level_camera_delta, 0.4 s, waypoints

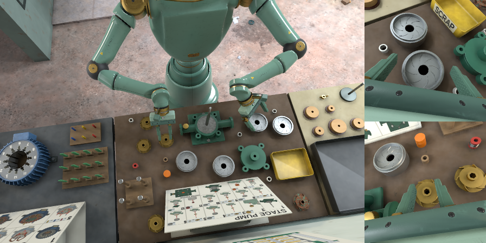R -100 1025 318, 7 70 -71, -99 -1 -10, 39. L 343 1017 401, 57 71 -42, -60 1 -80, 110. Base. Camera 1078, -2 93 36, 100 2 0

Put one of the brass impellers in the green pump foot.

R502526500499504500500 L500500499500499500500 B500499500
